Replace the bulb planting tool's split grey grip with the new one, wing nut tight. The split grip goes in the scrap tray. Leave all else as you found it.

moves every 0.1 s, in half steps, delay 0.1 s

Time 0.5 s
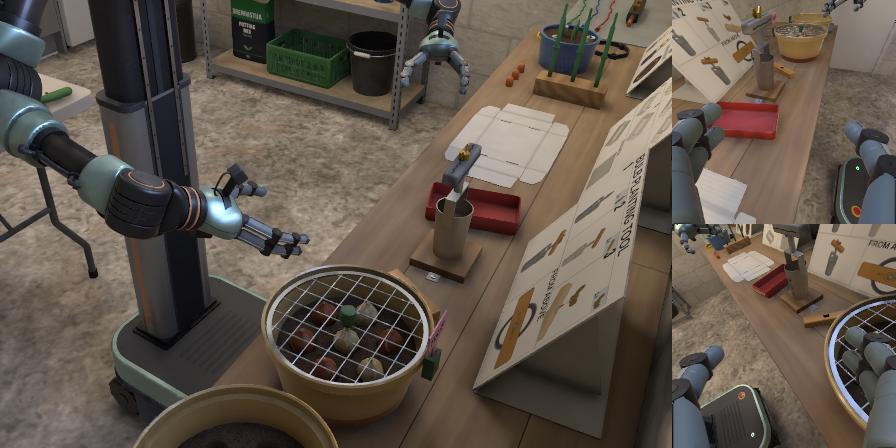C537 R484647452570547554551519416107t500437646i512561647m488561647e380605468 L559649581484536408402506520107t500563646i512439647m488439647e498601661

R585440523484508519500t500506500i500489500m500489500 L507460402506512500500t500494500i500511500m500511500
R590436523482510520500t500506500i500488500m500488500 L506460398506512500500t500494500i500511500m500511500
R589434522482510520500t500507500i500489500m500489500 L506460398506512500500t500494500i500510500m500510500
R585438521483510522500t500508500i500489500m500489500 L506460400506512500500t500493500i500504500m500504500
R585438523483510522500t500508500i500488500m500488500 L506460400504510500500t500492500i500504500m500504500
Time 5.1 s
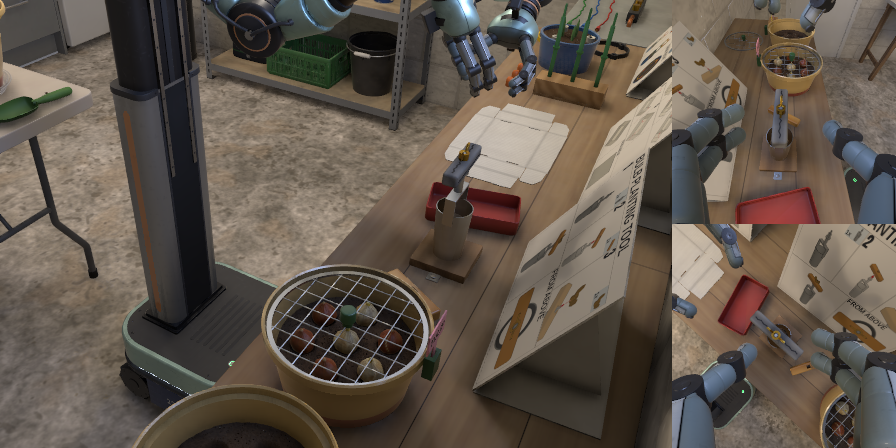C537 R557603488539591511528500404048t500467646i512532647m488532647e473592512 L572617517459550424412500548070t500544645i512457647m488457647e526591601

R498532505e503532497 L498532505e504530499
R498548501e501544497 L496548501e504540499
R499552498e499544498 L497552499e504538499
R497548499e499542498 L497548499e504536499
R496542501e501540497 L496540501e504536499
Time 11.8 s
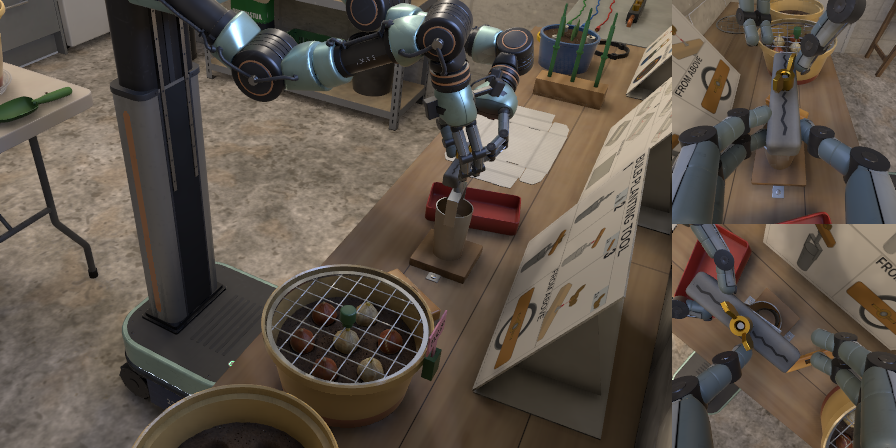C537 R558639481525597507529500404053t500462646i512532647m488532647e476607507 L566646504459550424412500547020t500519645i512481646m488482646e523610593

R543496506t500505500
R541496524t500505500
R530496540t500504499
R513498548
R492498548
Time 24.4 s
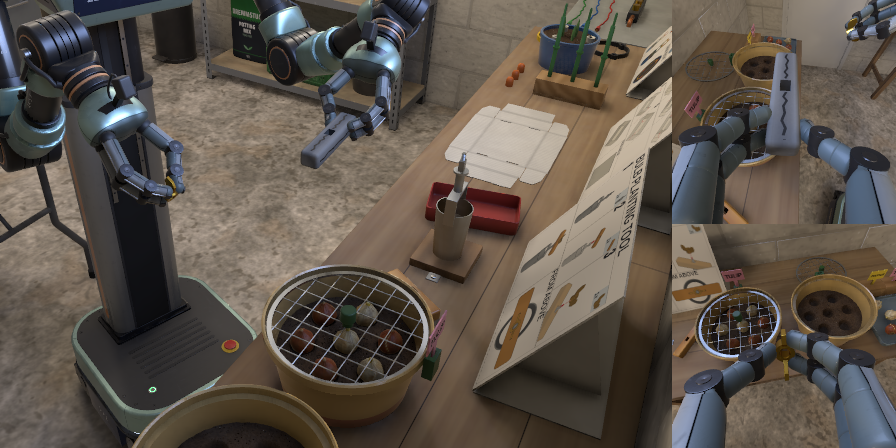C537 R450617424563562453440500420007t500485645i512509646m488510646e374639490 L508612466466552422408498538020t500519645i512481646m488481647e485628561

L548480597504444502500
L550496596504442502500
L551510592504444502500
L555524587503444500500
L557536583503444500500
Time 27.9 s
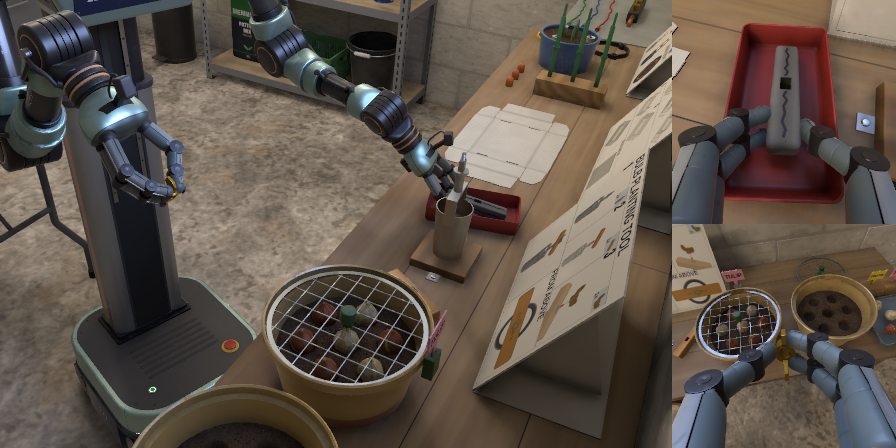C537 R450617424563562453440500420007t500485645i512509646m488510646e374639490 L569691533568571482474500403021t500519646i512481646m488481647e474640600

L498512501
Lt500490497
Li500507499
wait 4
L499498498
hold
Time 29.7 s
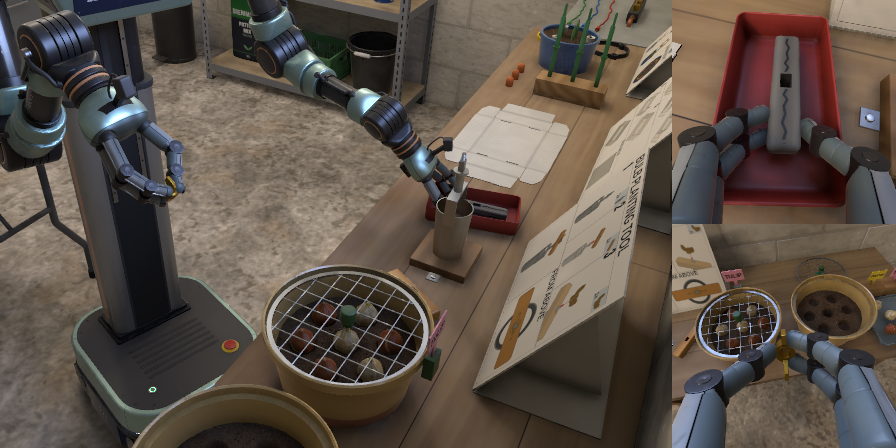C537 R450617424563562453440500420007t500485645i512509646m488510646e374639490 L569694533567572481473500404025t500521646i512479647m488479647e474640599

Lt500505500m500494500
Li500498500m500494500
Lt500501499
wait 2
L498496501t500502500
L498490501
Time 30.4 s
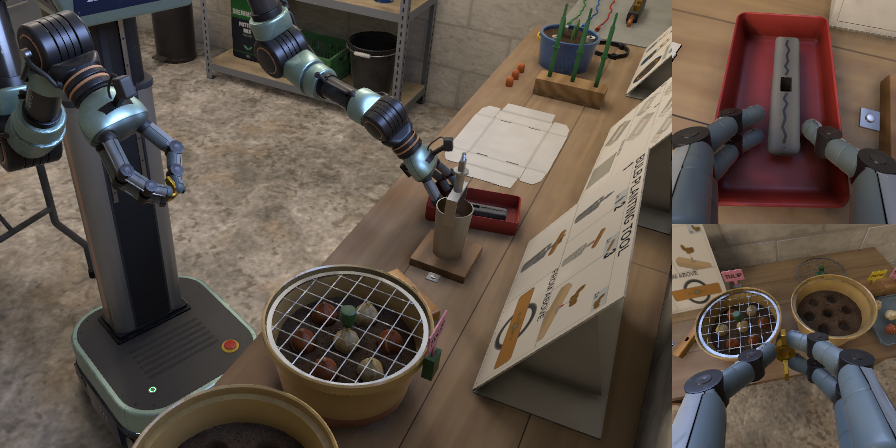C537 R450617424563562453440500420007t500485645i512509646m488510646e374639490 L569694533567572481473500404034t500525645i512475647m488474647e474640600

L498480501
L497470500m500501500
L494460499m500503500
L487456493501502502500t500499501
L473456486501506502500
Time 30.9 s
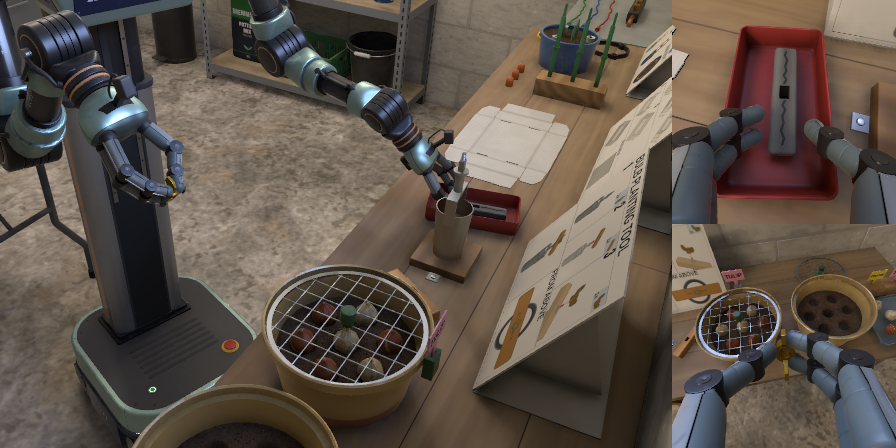C537 R450617424563562453440500420007t500485645i512509646m488510646e374639490 L569688533567572481473500404036t500527645i512475647m488473647e474640601

L456460474503510503500t500499500
L437466464504512505500
L424470451504516505500
L418474440502522506500
L422478435502524506500
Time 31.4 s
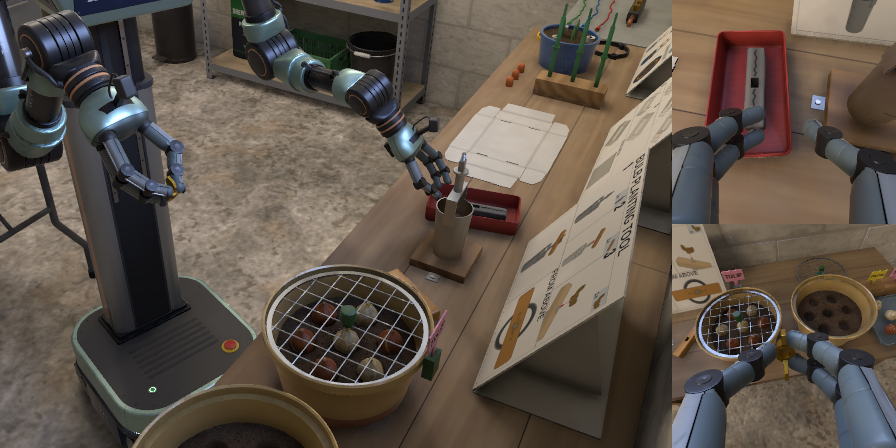C537 R450617424563562453440500420007t500485645i512509646m488510646e374639490 L556679525563574477464501407034t500526645i512475647m488475647e467642598

L425480427502526506500
L433484420502530506500
L444486414502532506500
L457494409501534504500
L470498403500536503500
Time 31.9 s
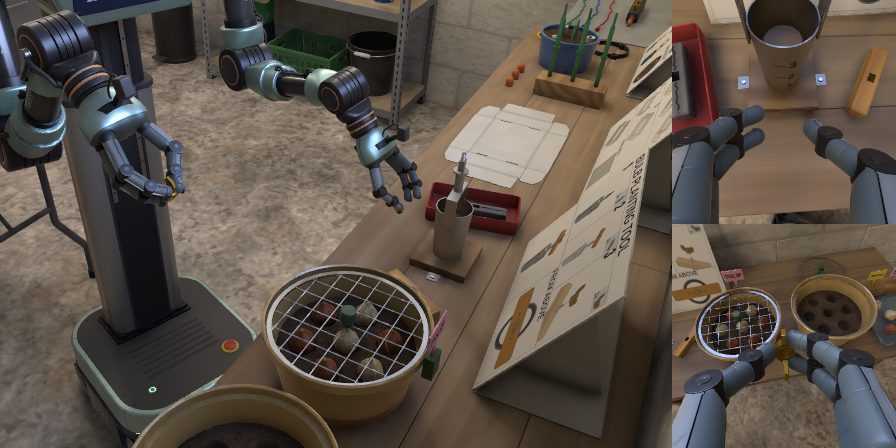C537 R450617424563562453440500420007t500485645i512509646m488510646e374639490 L537674502550578464440501420034t500526645i512475647m488475647e455643580

L483502403498536501500
L497506407497534500500
L506508418497532500500
L511508432497528500500
L512506454497518500500
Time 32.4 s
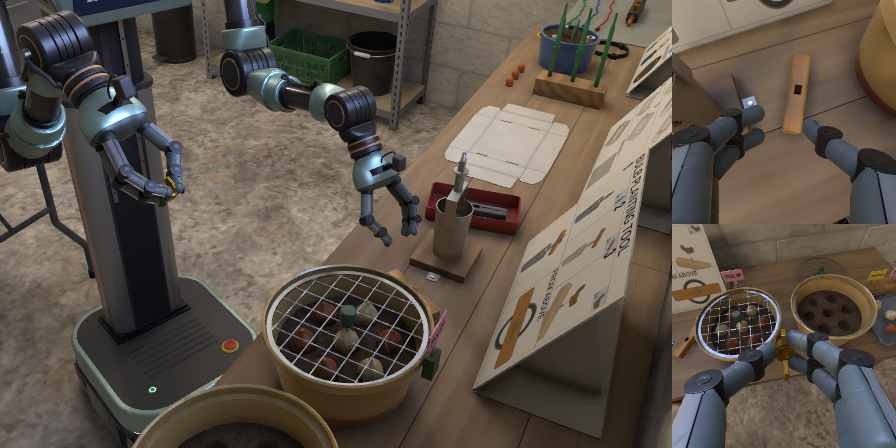C537 R450617423563562453440500420007t500485645i512509646m488510646e374639490 L534676479538578451420500440034t500526645i512475647m488475647e460639568

L505502478
L500498497499502498500
hold
hold
hold
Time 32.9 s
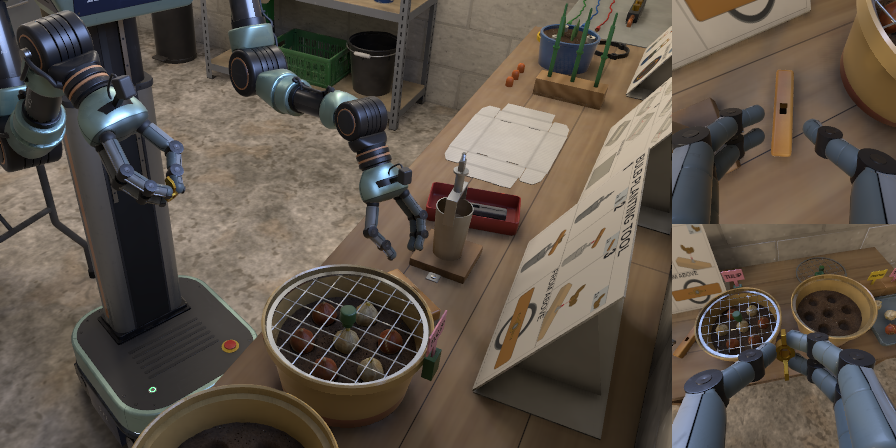C537 R450617424563562453440500420007t500485645i512509646m488510646e374639490 L535677473534578447415500447034t500526645i512475647m488475647e464637565

L505506491507500505500t500503500i500497500m500497500
L511512481512500508500t500505500i500495500m500495500
L514518476516500510500t500505500
L512530480517500512500
L512536483515500509500
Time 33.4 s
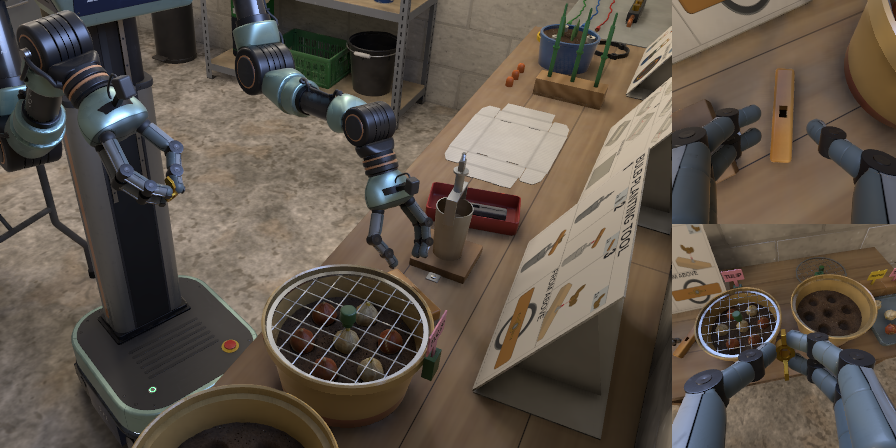C537 R450617424563562453440500420007t500485645i512509646m488510646e374639490 L537680470530583453415500447042t500530645i512471647m488471647e469633559

L508542488513500507500
L505540493509500505500
L502532499505500503500
L498526501
L498520501
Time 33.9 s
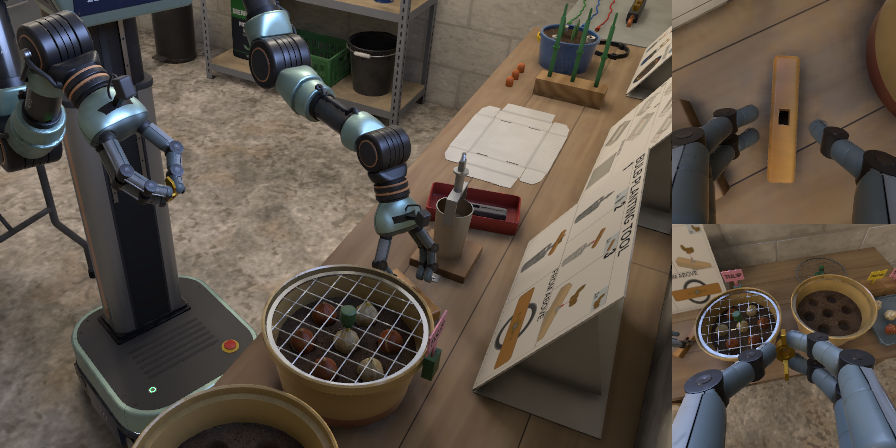C537 R450617423563562453440500420007t500485645i512509646m488510646e374639490 L539691466524589462415500447044t500531645i512470647m488470647e477625551

L500516503
L500510503
hold
L498500501
hold
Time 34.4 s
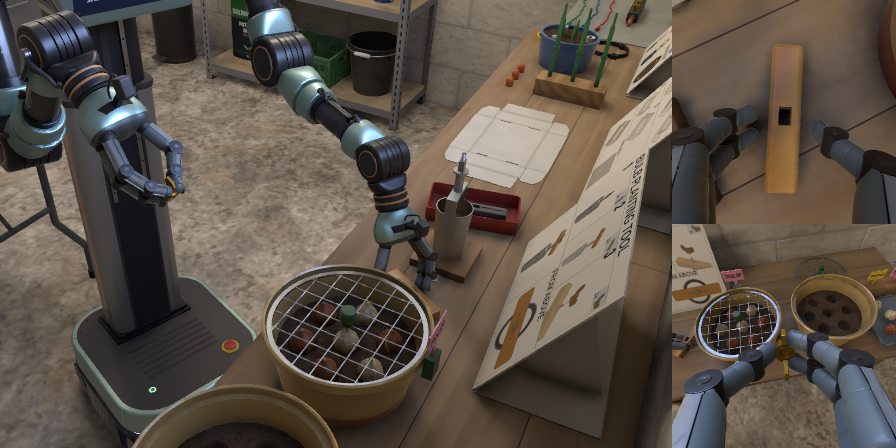C537 R450617424563562453440500420007t500485645i512509646m488510646e374639490 L540695466524589462415500447044t500531645i512470647m488470647e478625551

hold
Lt500496500i500505500m500504500
Lt500495500i500506499m500505500
Lt500495500m500505500
Lt500495500i500506500m500505500
Lt500495500m500505500
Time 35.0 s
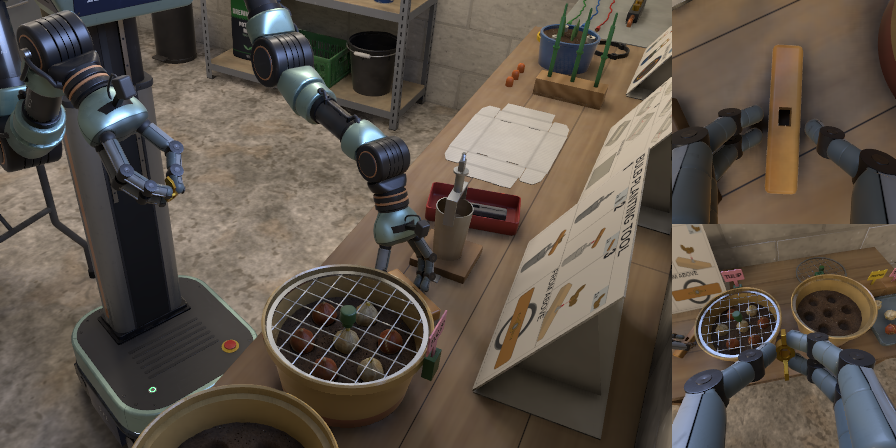C537 R450617424563562453440500420007t500485645i512509646m488510646e374639490 L540695466524589462415500447035t500527645i512475646m488474647e478625551

Lt500495500i500505500m500505500
Lt500495500i500505500m500505500
Lt500495500i500506500m500505500
Lt500501500i500501500m500505500
Lt500496498i500504498m500503499
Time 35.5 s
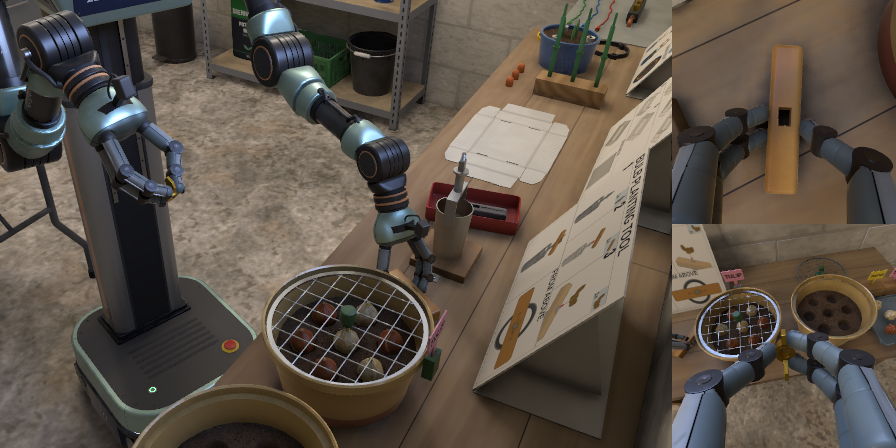C537 R450617424563562453440500420007t500485645i512509646m488510646e374639490 L540695466524589462415500447025t500521646i512479647m488480647e478625551

Lt500487495i500510496m500509497
Lt500478491i500516494m500514494
Lt500476490i500518494m500516494
Li500518493
Lm500516494
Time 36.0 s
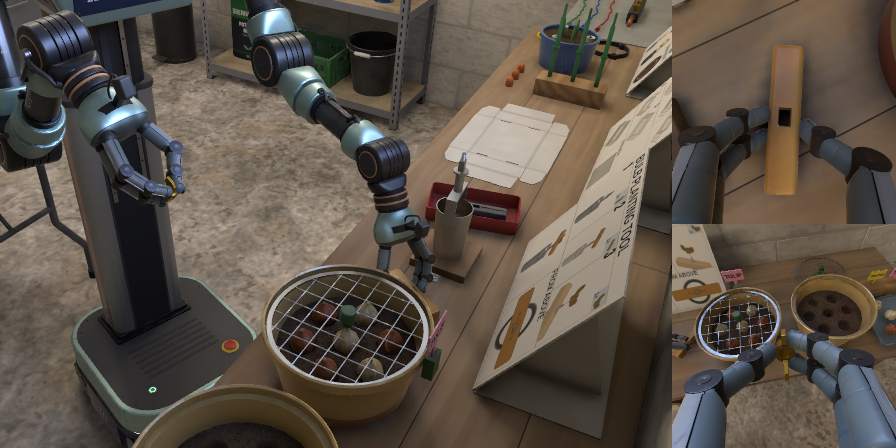C537 R450617424563562453440500420007t500485645i512509646m488510646e374639490 L539695466524589462415500447022t500520645i512481647m488481646e478625551

Lt500478491
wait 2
L498494501
L497486503
L497480503500502500500
L498470504500504500500
L499458506500508500500
L499440506500514500500
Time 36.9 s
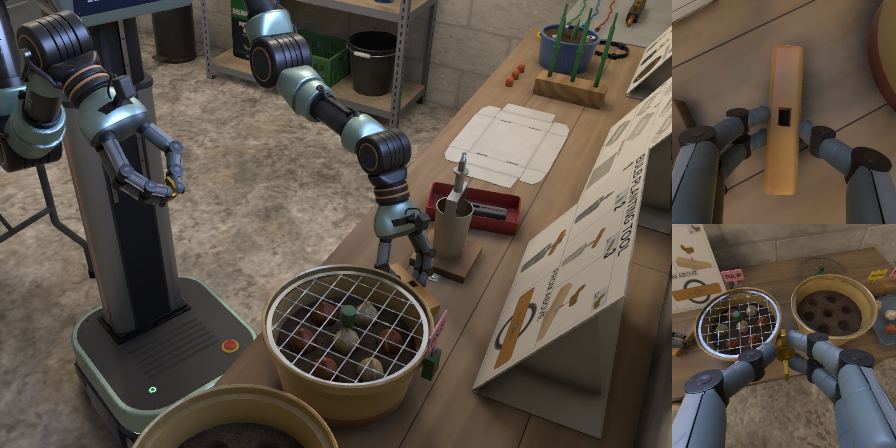C537 R450617423563562453440500420007t500485645i512509646m488510646e374639490 L539689467523589461414500449022t500520645i512481647m488481646e477626552

L498424507498524501500
L493408508498534501500
L488398507500542500500
L480392498500546500500
L472394491500548500500
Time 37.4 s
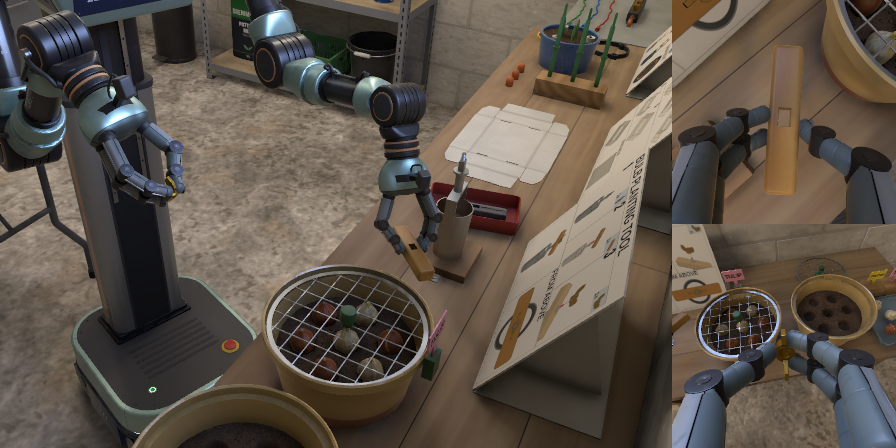C537 R450617424563562453440500420007t500485645i512509646m488510646e374639490 L537666467510589456403500477021t500520645i512481647m488481646e479626554

L462396482500552500500
L453404477500552500500
L442410467501552502500
L434416460501550502500
L429428454500548500500
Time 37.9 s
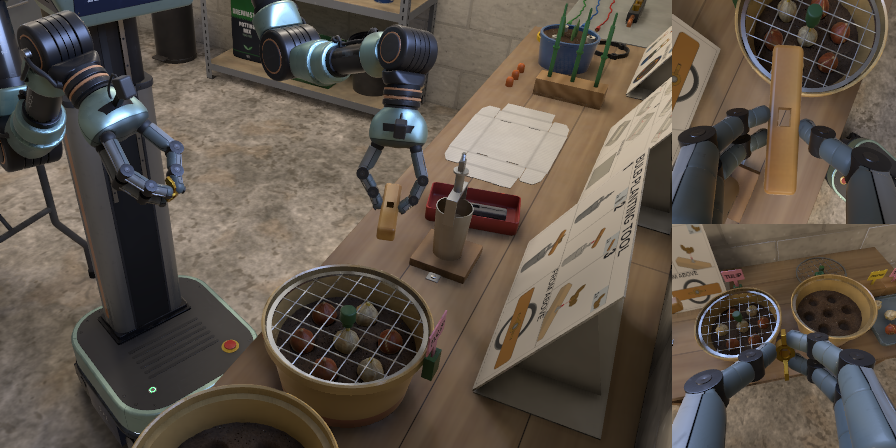C537 R450617424563562453440500420007t500485645i512509646m488510646e374639490 L524642460490589456403500522021t500520645i512481647m488481646e482617544

L422436448500548500500
L419446445500544500500
L419454442500540500500
L419460442498538501500
L423466446498536501500
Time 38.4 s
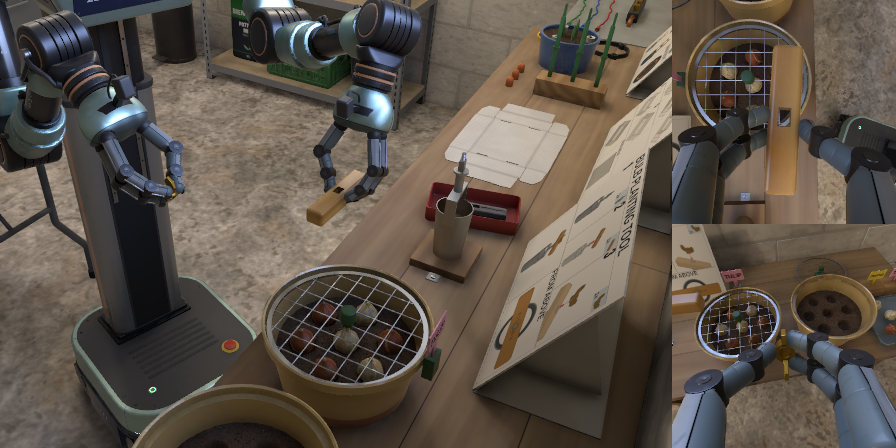C537 R450617423563562453440500420007t500485645i512509646m488510646e374639490 L503629445474589463419500558021t500520645i512481647m488481646e478603530

L434474456498528501500
L448480465500520500500
L469488481500512500500
hold
L500498503
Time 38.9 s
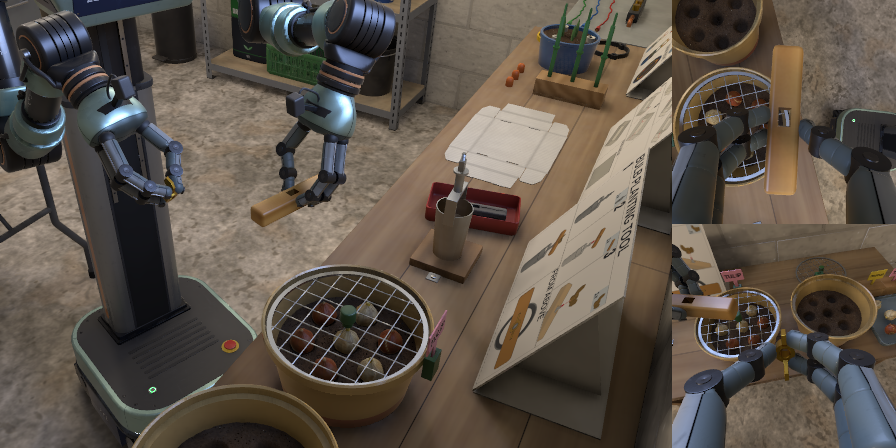C537 R449617423563562453440500420007t500485645i512509646m488510646e374639490 L492626437468589468429500571021t500520645i512481647m488481646e475594525

hold
hold
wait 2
L499498506
hold
L499496506
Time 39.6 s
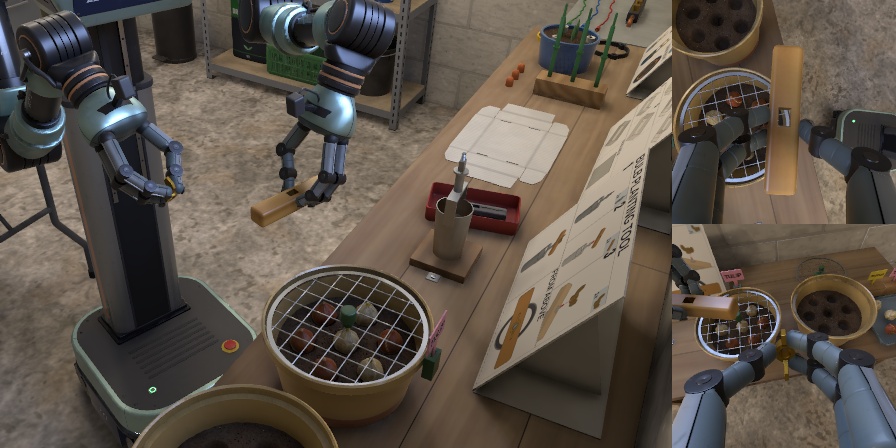C537 R449617423563562453440500420007t500485645i512509646m488510646e374639490 L492626437468589468429500571021t500520645i512481647m488481646e475594525

hold
hold
hold
B501503504
B504513516
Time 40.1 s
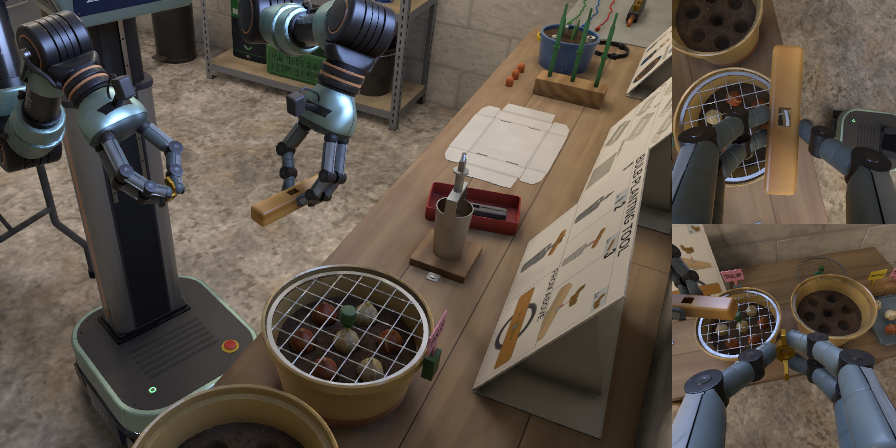C537 R450617423563562453440500420007t500485645i512509646m488510646e374639490 L492626437468589468429500570021t500520645i512481647m488481646e475594525

B508527534
B512540550
B514548561
B515553567
B515552566
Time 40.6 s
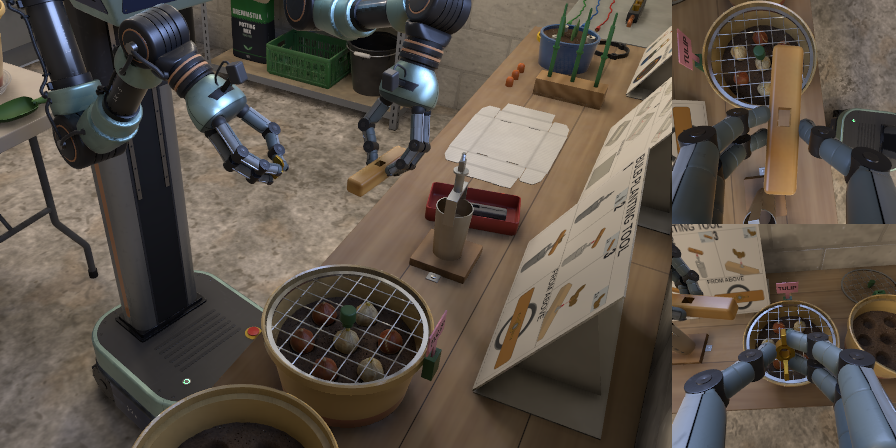C537 R489618443570562464454500411007t500485645i512509646m488510646e400639496 L529626463473589463419500558021t500520645i512481647m488481646e495594543

B514547559
B511538548
L488496497 B507526534
hold
hold
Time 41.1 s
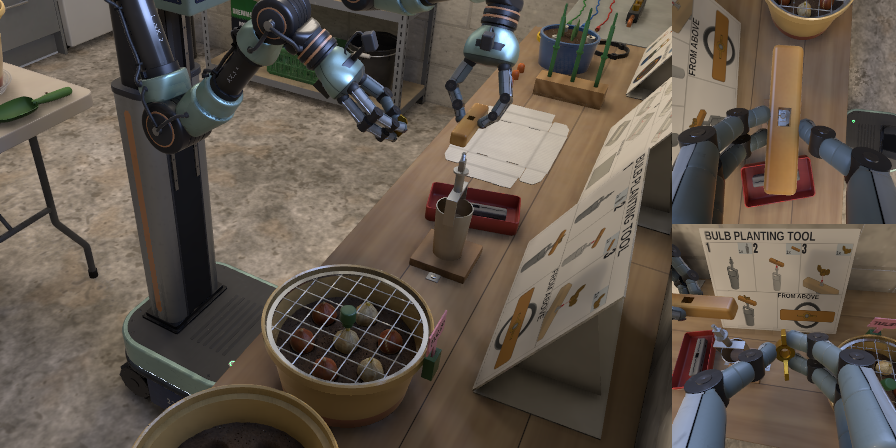C537 R528617472575562476470500405007t500485645i512509646m488510646e433639509 L564626499480589459410500543021t500520645i512481647m488481646e517594574

hold
hold
Lt500479491m500517493
hold
hold
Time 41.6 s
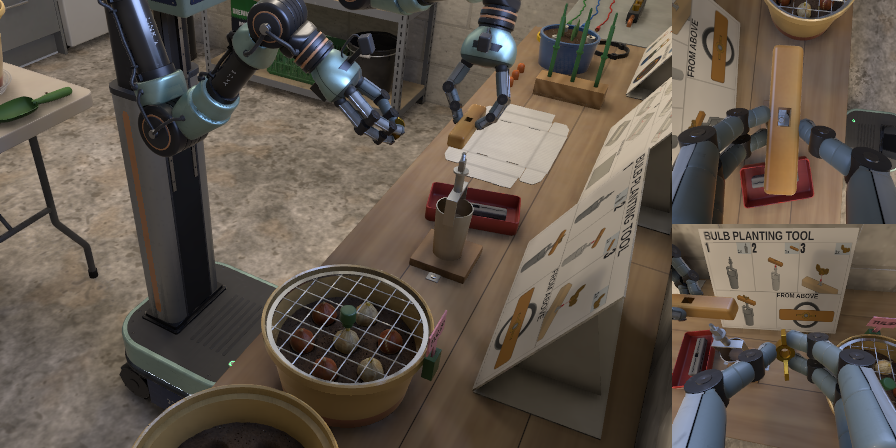C537 R526618470575562476470500405007t500485645i512509646m488510646e433639509 L562626497480589459410500544021t500520645i512481647m488481646e518594574

hold
hold
hold
hold
L499502503501500502500
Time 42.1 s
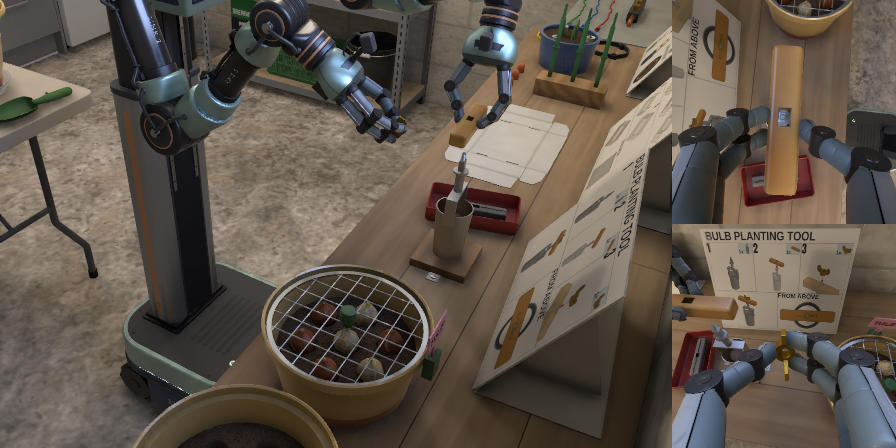C537 R526617470575561476470500405007t500485645i512509646m488510646e433639509 L562626497480589459410500544021t500520645i512481647m488482646e518594574

L498506501501498504500
L496516501502498506500
L496526499
L496530501501500504500
L496526501
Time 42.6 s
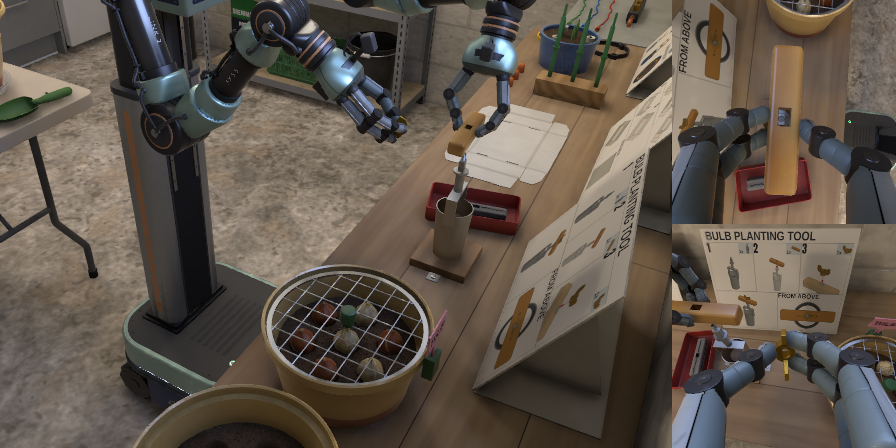C537 R526617470575562476470500405007t500485645i512509646m488510646e433639509 L562631496477589461410496543021t500520645i512481647m488482646e519593575

L499516503
hold
hold
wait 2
L498500505499498498500
L498506505497498497500
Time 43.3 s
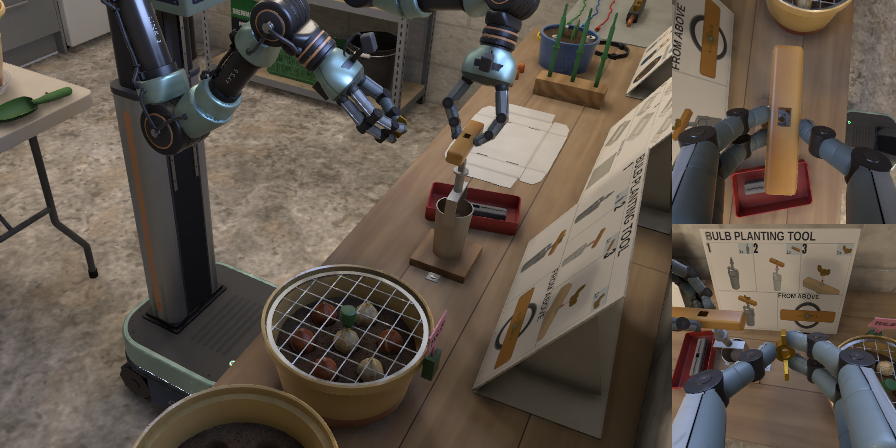C537 R526617470575562476470500405007t500485645i512509646m488510646e433639509 L562633496477589461410495543021t500520645i512481647m488482646e519593575

L496512506496498495500
L498514505
L498520505499498496500
L498524505
L497526503
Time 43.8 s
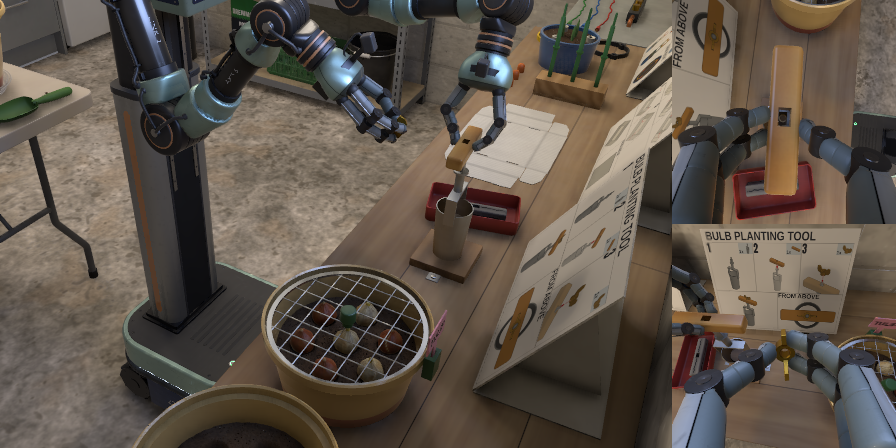C537 R526617470575562476470500405007t500485645i512509646m488510646e433639509 L562637497480589459409499541021t500520645i512481647m488482646e516598576

L499522503
L499520503
L497518503
L497512503
L498508505
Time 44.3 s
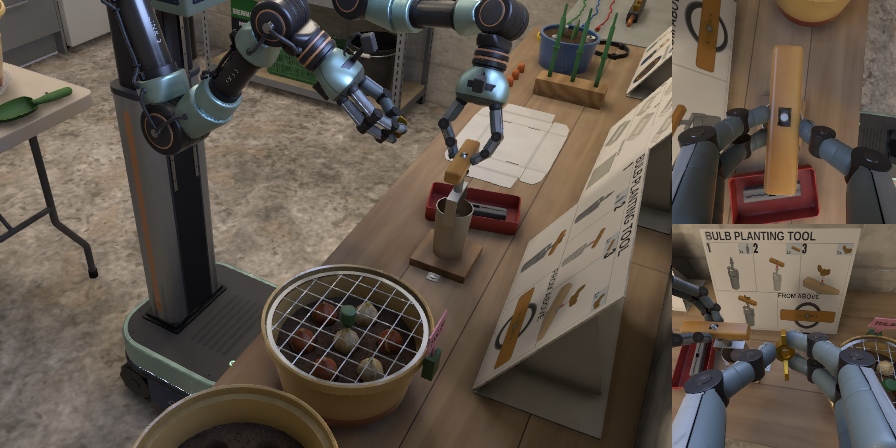C537 R527617470575562476470500405007t500485645i512509646m488510646e433639509 L562643497481589458409499541021t500520645i512481646m488481646e516600576

hold
hold
R512504510499490509500 Lt500484494i500513496m500513495
R526510518498480518500 Lt500494498i500505499m500505499
R538514529498472524500 L499500504498500501500t500501500i500499500m500499500
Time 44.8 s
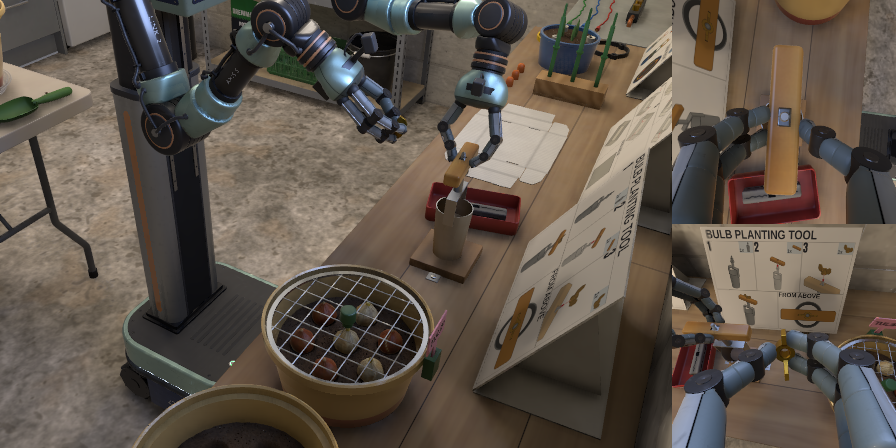C537 R527618471574563478472499404007t500485645i512509646m488510646e435638509 L562644497481589458409500541022t500520645i512481646m488481646e516601576

R546518534498466530500 L500500506496500501500t500502500i500498500m500498500
R552520538498462535500 L502502512489500506500t500503500i500497500m500497500
R555522540497458537500 L504500518480500509500t500504500i500496500m500496500
R556524543497458537500 L510502526469500513500t500510500i500491500m500490500
R556522543497458537500 L512502532459502517500t500508500
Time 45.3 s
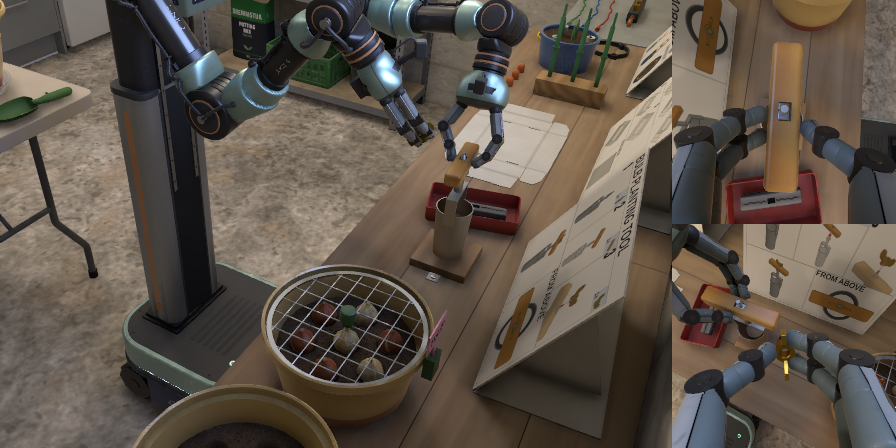C537 R539624479558582497504494400007t500485645i512509646m488510646e455629512 L562645498478585452409499541029t500524645i512477647m488478647e516604579

R556522542498460537500 L513504536454502521500t500506500
R550520537497464533500 L512504534456502520500
R541516530497470527500 L512504528462500518500
R530512523499476520500 L508504523467500514500
R513506512500486511500 L500500513481500507500
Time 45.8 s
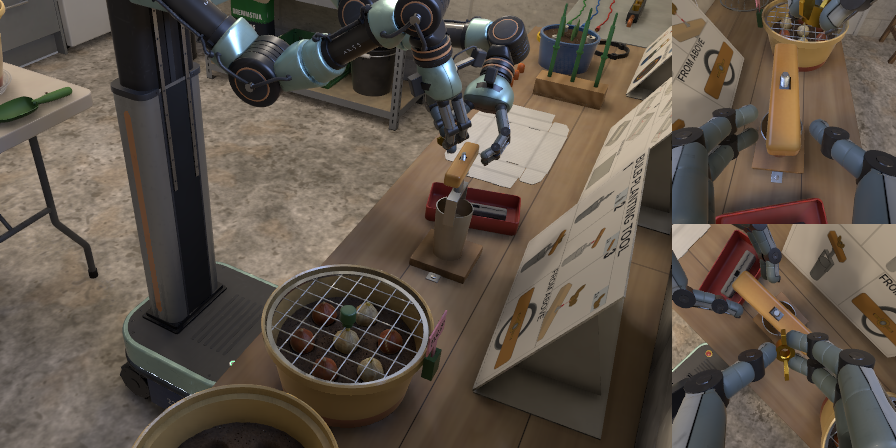C537 R554631490527596511540499409007t500485645i512509646m488510646e475611513 L566646506465555424409500542046t500532645i512469647m488469647e520615595

L498498505492500503500
L496494499
hold
hold
hold
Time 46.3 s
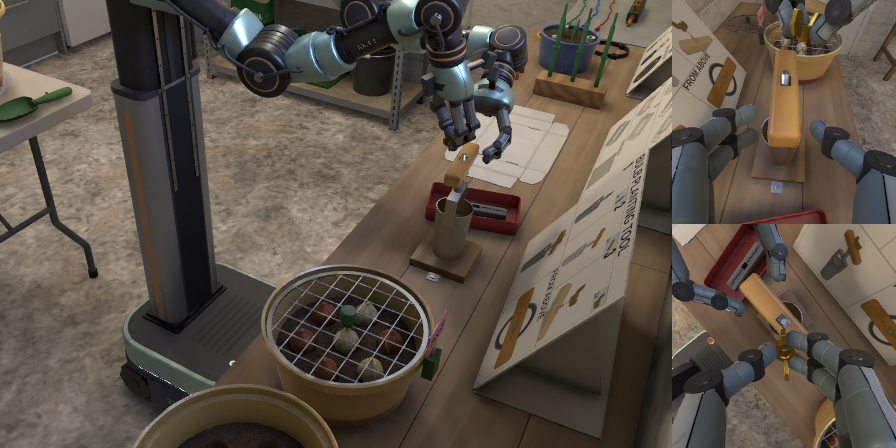C537 R555632491523597512544500410007t500485645i512509646m488510646e475610513 L566646507464550421409500542046t500532645i512469647m488469647e520616596

R500498500
hold
hold
hold
R501498502496488501500
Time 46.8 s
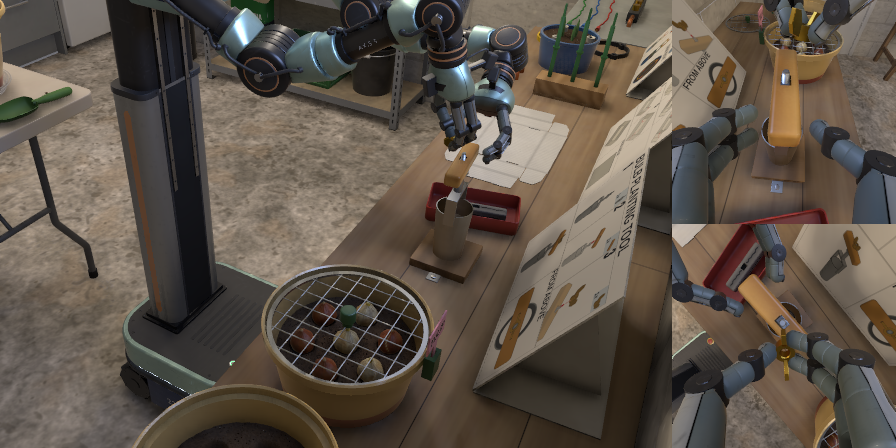C537 R555632491523597512544500410007t500485645i512509646m488510646e476610513 L567646507464550421409500542046t500532645i512469647m488469647e520615596

R506502504493474505500
R509504507490462508500
R509504507486454509500
R511504507484450510500
R512504509485446512500
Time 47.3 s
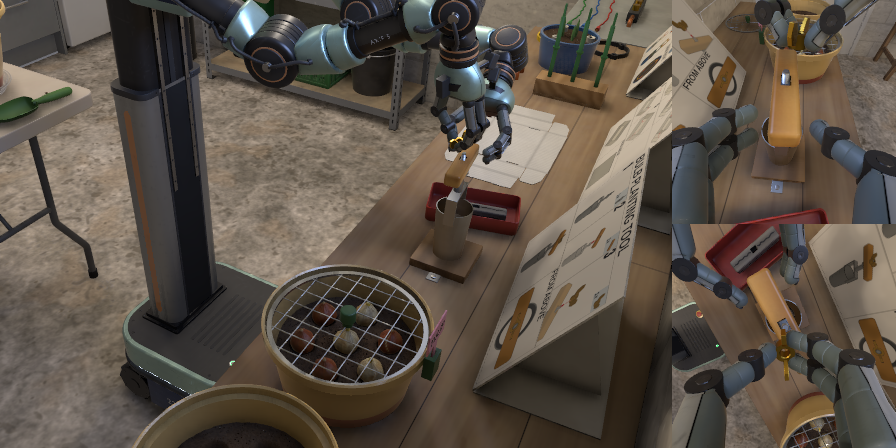C537 R557633492514599509568497427007t500485645i512509646m488510646e479606513 L567646507464550421409500542046t500532645i512469647m488469647e520615596

R510506509485446512500
R510506509484446510500
R509508507488454509500
R506506506490464508500
R501506504493476505500
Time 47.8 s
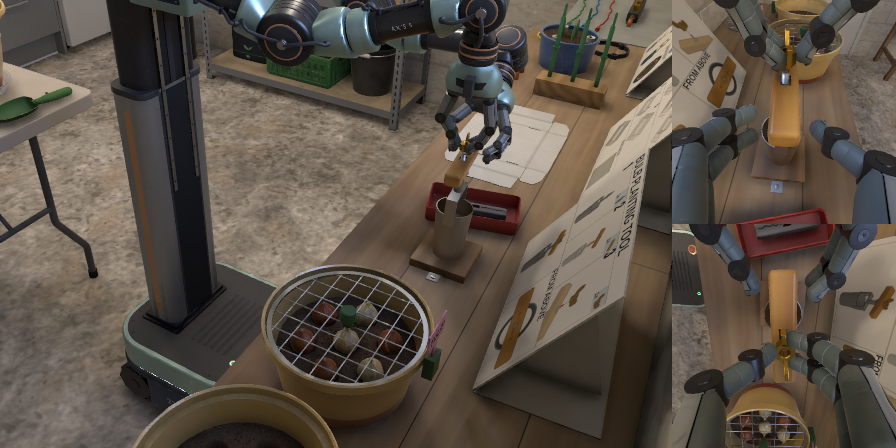C537 R560635493502600501594498465007t500485645i512509646m488510646e484596515 L567646507464550421409500542046t500532645i512469647m488469647e520616596

R499506504496486501500
R499502503498494501500
hold
hold
R496498501499500498500
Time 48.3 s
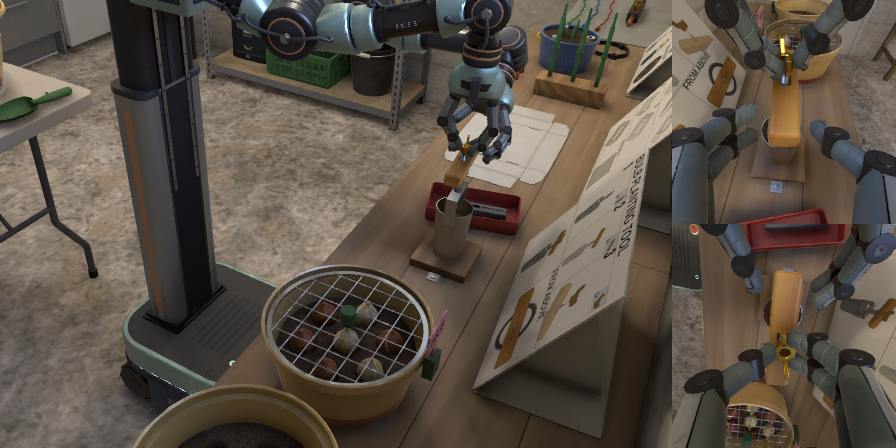C537 R561637494500600498596499474007t500485645i512509646m488510646e485594516 L567646507464550421409500542046t500532645i512469647m488469647e520616596

hold
hold
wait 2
R494496500
hold
hold
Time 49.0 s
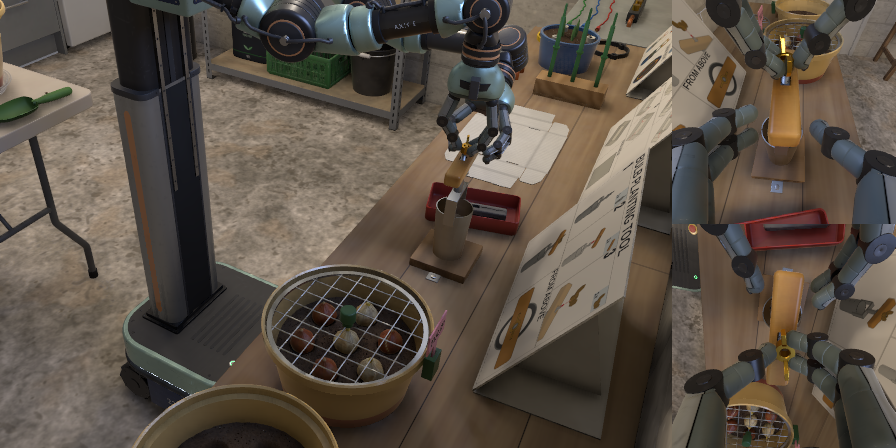C537 R561637494501600498596498474007t500485645i512509646m488510646e485595516 L567646507464550421409500542046t500532645i512469647m488469647e520616596

hold
Lt500495500i500506500m500505500
R494500502
R494502502 Lt500495500m500505500
R494504502 Lt500495500i500506500m500505500
R496506501 Lt500495500i500506500m500505500
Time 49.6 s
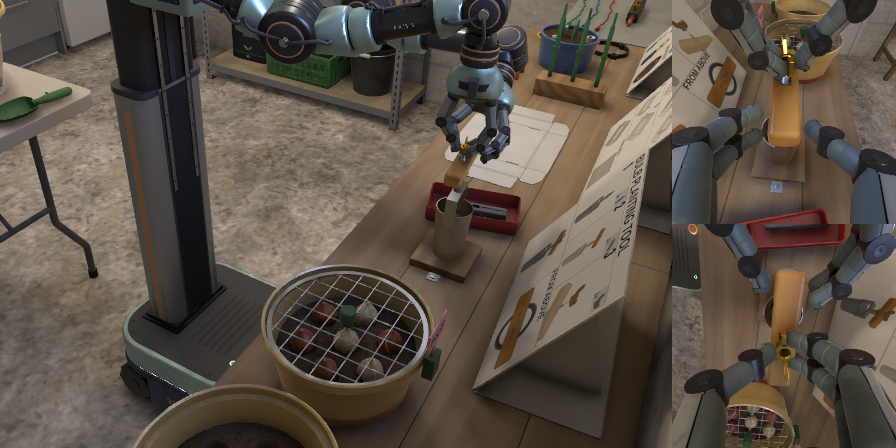C537 R560637494501600498596498474007t500485645i512509646m488510646e484596516 L567646507464550421409500542036t500527645i512475647m488474647e520616596

R496508501 Lt500495500i500506500m500505500
R496506501 Lt500495500i500506500m500505500
R496504499 Lt500495500i500506500m500505500
Lt500499500i500501500m500505500
Lt500501500m500505500
